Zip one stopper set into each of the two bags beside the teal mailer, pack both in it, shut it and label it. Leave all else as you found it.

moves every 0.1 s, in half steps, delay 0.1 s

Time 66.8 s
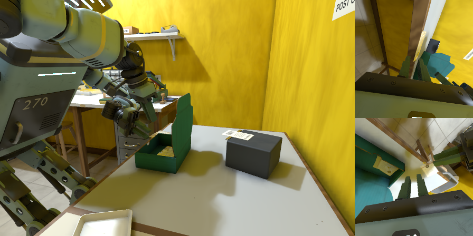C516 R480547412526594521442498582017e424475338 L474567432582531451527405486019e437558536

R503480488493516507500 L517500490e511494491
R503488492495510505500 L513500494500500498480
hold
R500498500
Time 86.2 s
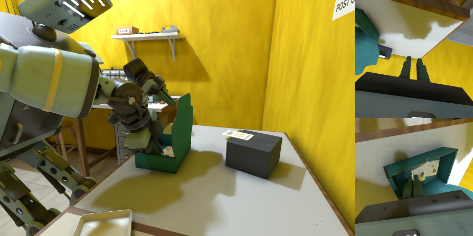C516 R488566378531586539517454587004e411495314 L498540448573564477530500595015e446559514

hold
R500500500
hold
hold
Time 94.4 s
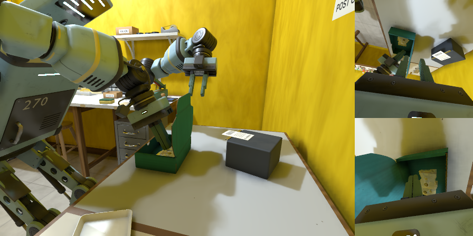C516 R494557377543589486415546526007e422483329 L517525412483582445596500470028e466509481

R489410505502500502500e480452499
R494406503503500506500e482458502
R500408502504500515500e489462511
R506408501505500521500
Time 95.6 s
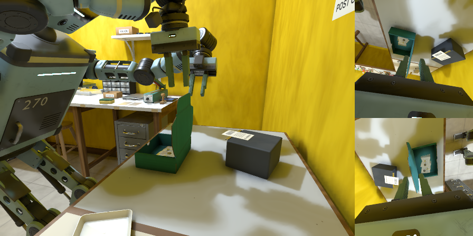C516 R503516377504600499404504529028e429473350 L516525412483582445596500470028e466509481

hold
hold
hold
R499514496 L493514491
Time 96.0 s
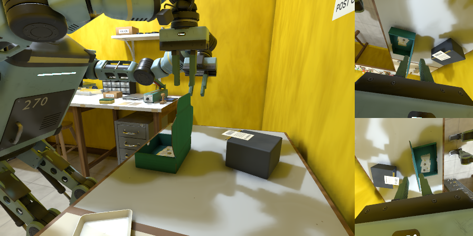C516 R505515376500600500404500529028e432475357 L516525412483582445596500470028e466509481

R495530495 L484528480
R493542495e496508471 L484542470
R495546495e493510473 L484548466
R496540498e500512482 L489542472
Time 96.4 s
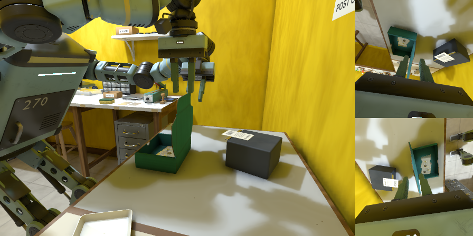C516 R504521375500600500404500529028e431477352 L514530408483582445596500470028e465514480

R500528500500500500472 L494530481500500500471
R500512502 L497514490
R500504500 L498504498
hold
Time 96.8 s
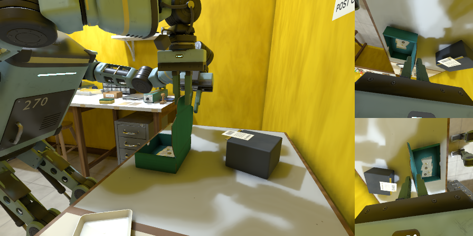C516 R504527375500600500404500529008e431479349 L512537403483582445596500471006e464518478

hold
R500502500496502487500
R498502500492502471500
R496504499487502458500
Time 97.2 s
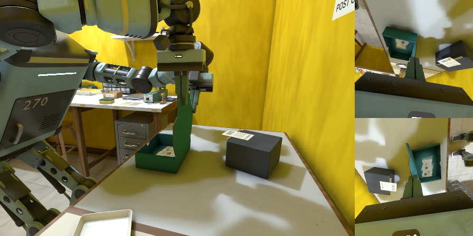C516 R504527375504600499404504528001e430478347 L513537403483582445596500471001e464518478

R496504499486502452500e455468440
R496504499482502447500
R496506498480502439500
R494508499480502435500
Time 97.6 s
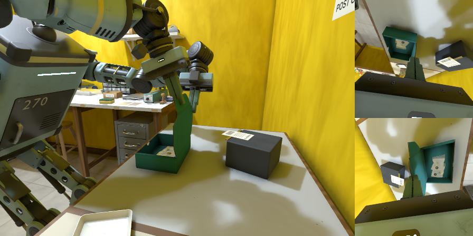C516 R503528376538592488412539526001e421471335 L513537403483582445596500471001e464518478

R494508499480502437500e481484488
R496508498482502439500e494488501
R499510496482502439500e511510507
R501510496480502439500e525532509
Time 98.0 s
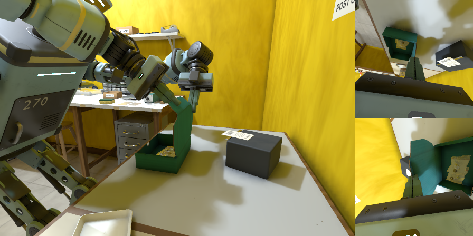C516 R501529376579556477446583516001e417469331 L513537403484582445596500471001e464518478

R502510496480502437500e536550515
R502510496480504435500e545580514
R502510498480504437500e542608505
R502508496481504441500e530616500 Le500504502
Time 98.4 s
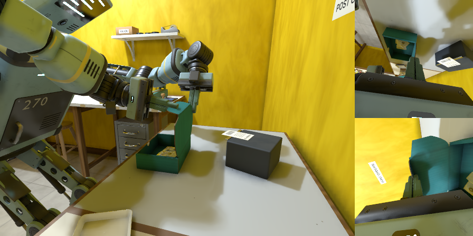C516 R501530376595515473486599504001e423479332 L513537403484583446596500471001e464518478

R501506496487504458500e518586502
R501502496494504481500e504546497
R501498496502504514500
R502494496513504544500
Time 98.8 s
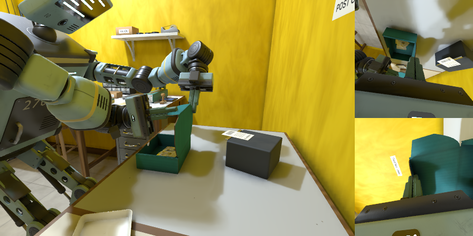C516 R501532376595482473517598496001e426497331 L513537403484583446596500471001e464518478

R502492496519504561500e471444474 Le500500502
R502492496518504563523e472438480
R502496496513502542500
R500498500506502517500
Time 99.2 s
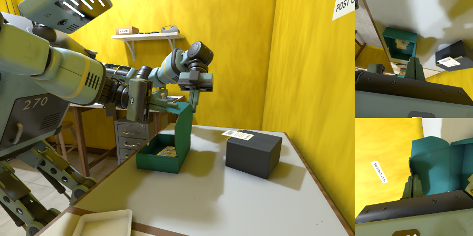C516 R501530376593523472478597506009e421487326 L512537403483582445596500471001e464518478

hold
R500498500502500502500
R500496500504500513500
R498492500509500527500
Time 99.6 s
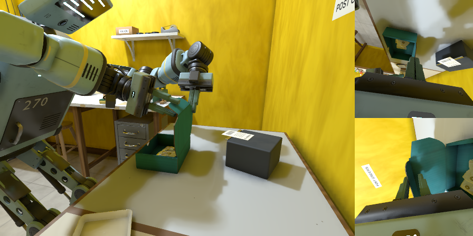C516 R501530376591532472470595509024e420485325 L512537404483582445596500471001e464518478

R488480500515500544500e483482488
R478464501521500557500e482498480
R476462485531492558500e470502466
R479466459542486552500e452504450
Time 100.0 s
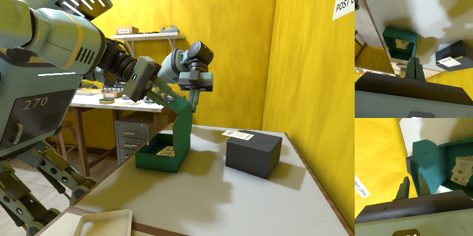C516 R498525376576561477442580518024e417483323 L512537404483582445596500471001e464518478

R488474436553484547500
R498488423559482546500
R504508424559480544500
R503526432557480540500
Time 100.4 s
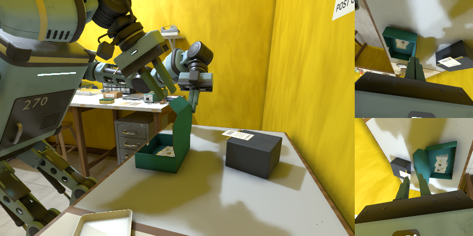C516 R496520363548587513415542533024e407486312 L512537403483582445596500471001e464518478

R501540446550484535500
R503546464539486527500
R507550493526490519500
R510554517
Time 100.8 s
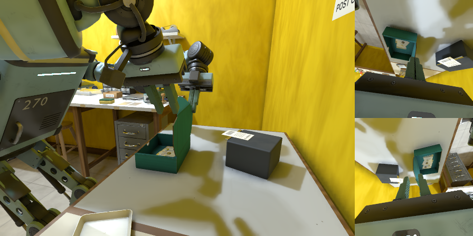C516 R496529351519583553405503530024e412499314 L512537403483582445596500471001e464518478

R510550530502500502500e507518507
R507538525
R506522517500500500476
R503510506
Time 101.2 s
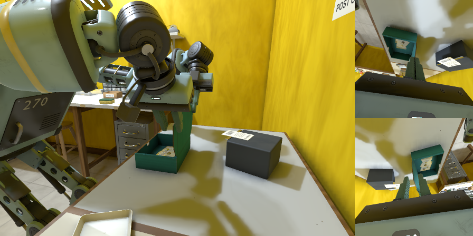C516 R498538356516582555404500529024e413502315 L512537404483582445596500471001e464518478

R500504500
hold
hold
hold
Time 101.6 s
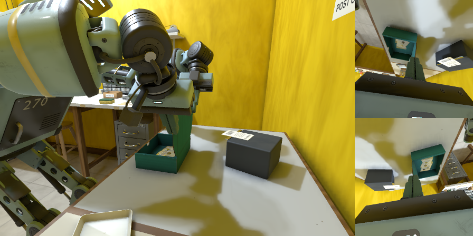C516 R498539357516582556404500529001e413502315 L512537403483582445596500471001e464518478

R498500502498514500500 L496500499500486500500
R496500503498530500500 L492500499500470500500
R491500505500546500500 L488500500500454502500
R489500507500558500500 L486500498500442502500
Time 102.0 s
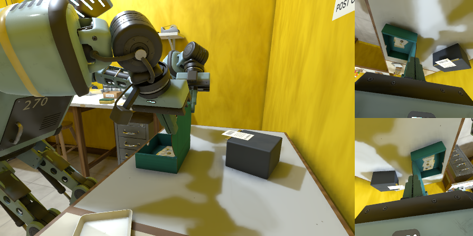C516 R498539357525582552410500543001e410502312 L512537404492582443599500486001e464523481

R489500509500564500500e457478470 L486500496500436500500
R491500511500566500500e466470480 L486500496500434500500
R493502511500566500500 L487502494500436502500
R495502511500564500500 L487502492500438502500
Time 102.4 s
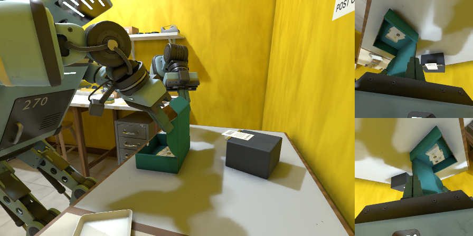C516 R495539359546582534441500581001e401498306 L509537403520582446594500534001e462533487

R497502512502564500500 L489502491500436500500
R496502514502564502500 L489502491502434500500
R498502514500564502500e533476526 L491502489502436502500e495494461
R500502512500566502500 L494502487500436502500
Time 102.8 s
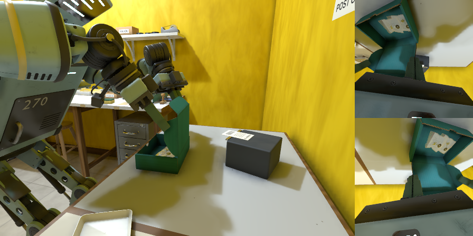C516 R494539362557582508486500599001e402494307 L506537402544582462566500575001e460536484

R502504512500564498500 L494502487498438500500
R498504512499558494500 L491502489499442496500
R489510511497542479500 L482508496492458481500
R479516509491522463500e506510501 L473514503486478464500
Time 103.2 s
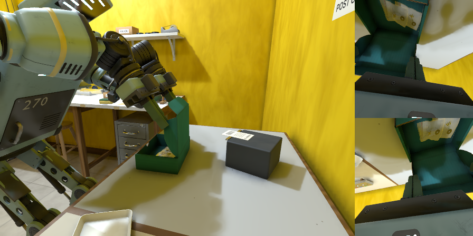C516 R493539365561577479534500594001e412491316 L503537399562576484524500597001e457537473

R471524508486508452500 L471520508484492454500
R469528508482502447500 L468524510482500447500
R471534506483502445500 L470530510483502445500e482554560
R475536505483502445500 L473534509481500445500e481548556
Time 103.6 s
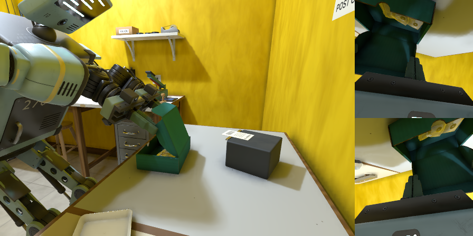C516 R487543367582548470536496593001e412496315 L497541401585549480521503598001e454546481

R479540503481500445500e522566521 L477536507481500445500e478546548
R482540502480500447500e523568527 L479536507482502447500e475540539
R488534502485502456500e515570524 L483532504485502456500e478530527
R492526499490502468510e504564515 L488524502488502468500e486520514
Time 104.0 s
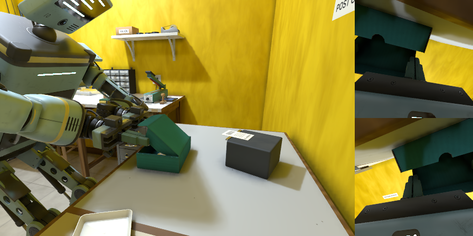C516 R482551369594503467533492594001e416514319 L492549403597503476523506597001e448557492

R496518498492502485500e499540508 L494514499492502483500e493510507
L498504500
hold
R498502500
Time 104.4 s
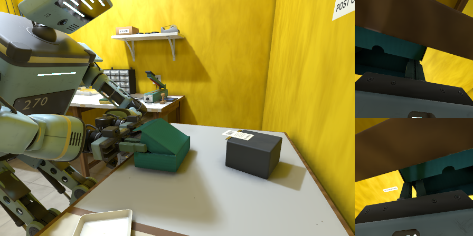C516 R481553369594495467533493594011e416519320 L491551403597494476525508597001e447559493

R479502505498498500500e487520492
R458502513494496501500e474538485
R456504513492496503500e475534487
R467502506492496501500e481520490
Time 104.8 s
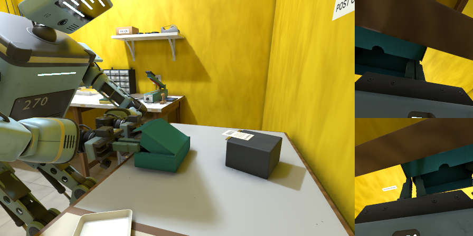C516 R475553370595495468531496595011e413523318 L492551403597495475525508597001e447559493

R480500496496500501500e483514490
R490502483498508500500e483516488
R489502462500516500500e473524487
R487500444502522502500e460528479
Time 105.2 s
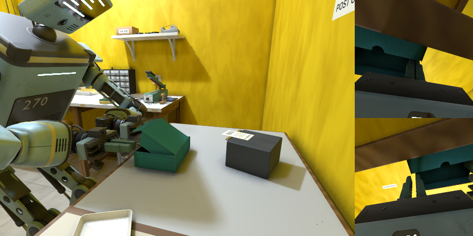C516 R471554368594495466534499594011e410527316 L492551403597495475525508597001e447559493

R501488448508516519500e463500471
R517478460515506538500e472462466
R523476477519500541500e481452471
R522480489518496536500e488456480
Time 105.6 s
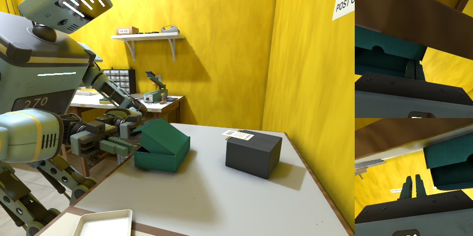C516 R473551358589515457543499590011e402527310 L492551403597495475525508597001e448559493

R525476491517494540500e488466484 L500502500
R530470490520494549500e488474486
R531466492523488555500e493484493
R531464494525482558500e502494500
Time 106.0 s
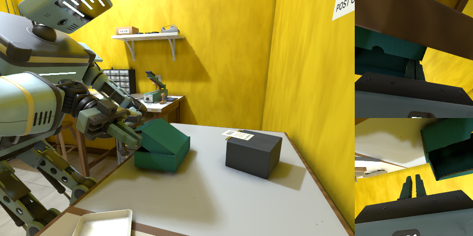C516 R479545356580549466539500592011e399519306 L492551403597495475525508597001e447559493

R530462506524470549500e506488501
R527458522525454538540
R524462533525444527540
R525472539525440523540
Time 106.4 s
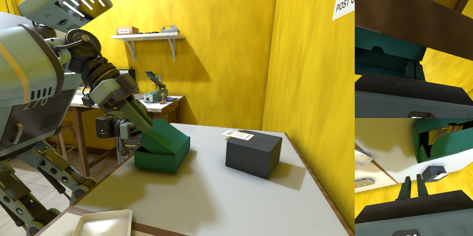C516 R485536358563578497513493599023e400515306 L492551403597495476525508597001e447559493

R527486544526438521529
R528496548526438521500
R530510550526442521500
R533524555524444519500
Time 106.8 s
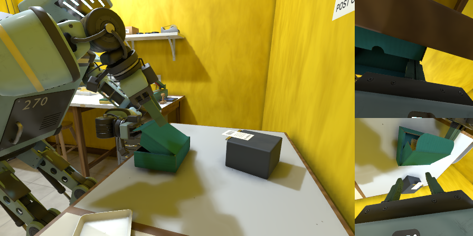C516 R491533368540583538471472592059e405514309 L492551403597495476525508597001e447559493

R533542555520452517500
R533558555516460514500
R527564542511472509500
R515562522505486505500
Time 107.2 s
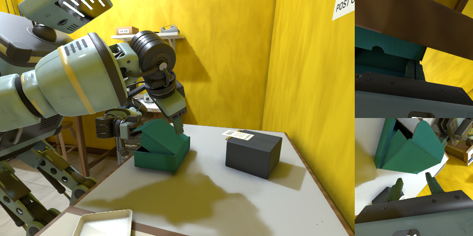C516 R499543380513579560447454572059e419519323 L492551403597495476525508597001e447559493

R505550507
R502532500500498500500
R500516500
R500506500
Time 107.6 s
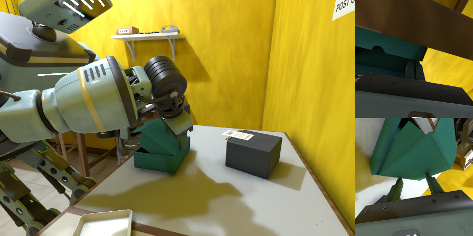C516 R500553382509578562445452568059e422524328 L492551403597495475525508597001e447559493

hold
hold
hold
R496498499
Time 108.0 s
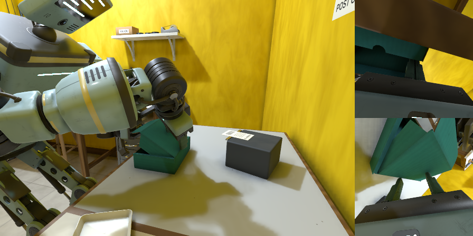C516 R500553382509578562445452568059e422524328 L492551403597495475525508597001e447559493

R492498499
R494502499
R498506500
hold
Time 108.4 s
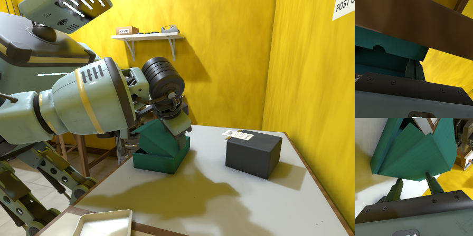C516 R499553382509578562445453569059e421524327 L491551403597495475525508596001e447559493

hold
L502500500500500500510
hold
hold
hold
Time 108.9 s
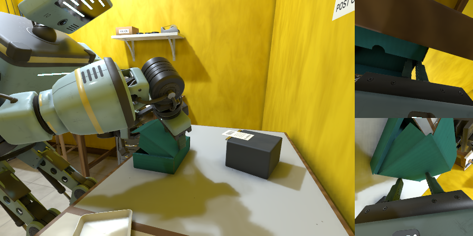C516 R499553382509578562445453569059e421524327 L492551403597495475525508596011e448559493

L486500502502500498500
L462502511504502499500
L456504515506504499500
L466502514508504497500
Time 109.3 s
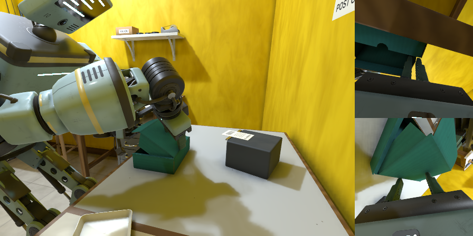C516 R499553382509578562445453569059e421524327 L486551405596495474526506596011e447560494

L468500512506504497489e500500514
L464496512e499502508
L464482499503502506500
L469462474506502515500
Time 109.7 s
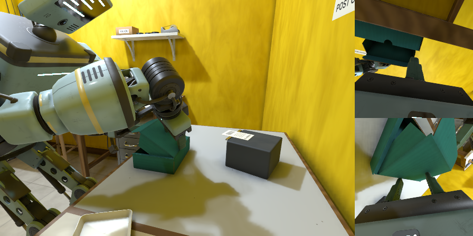C516 R499553382509578562445453569059e421524327 L479551407596495471529501596000e446561497

L476456449508500515500
L483468429505500509500e498486417
L498490437e498486437
L512510465
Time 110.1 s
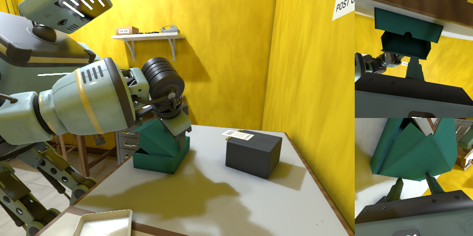C516 R499553382509578562445453569059e421525327 L474543395595505471529500596000e446559484

L522524487
L523528493
L525524495
L527520493
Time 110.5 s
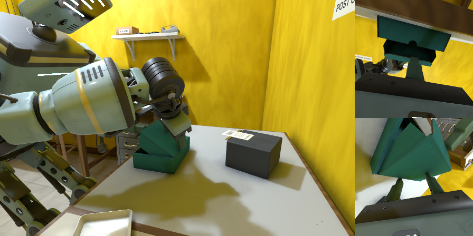C516 R499553382509578562445453569059e421524327 L478548392595505471529500596000e445559481

L527514493
L527510493
R498506500499500496500 L521508495
R496508501496500487500e484502480 L506510499e504496501
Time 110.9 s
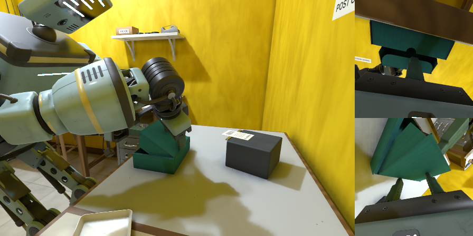C516 R499553382510578561444453569060e421525327 L484550390595504471529500596000e445559481

R494510501492500481500 L496510501
R494510501493500479500 L492506501
R494512501493500479500 L492502501
R494512501493500479500 L492500501
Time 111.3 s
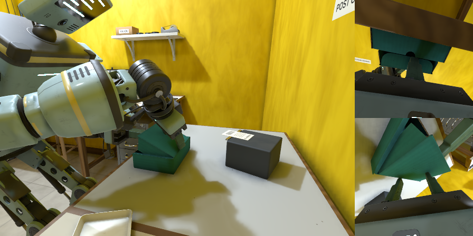C516 R498554382522578558439465571060e416526322 L483553390595505471529500596000e445559482

R494514501492498481500 L492500503500500500500
R496514501492498483500 L494500503
R496514501492500485500 L494498503
R496514501494500485500 L494496503
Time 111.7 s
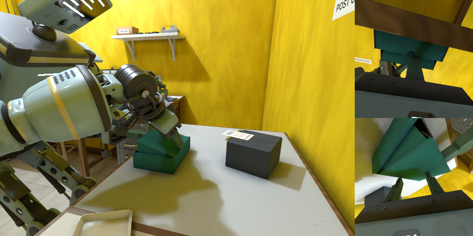C516 R497554382533577555435477572059e412528319 L481553391595505471529500596000e444560482

R498514502494498487500 L490494503
R498512502495498489500 L479494505
R498512502496500487500 L474488511
R498514500494500485500 L474484517e501498506
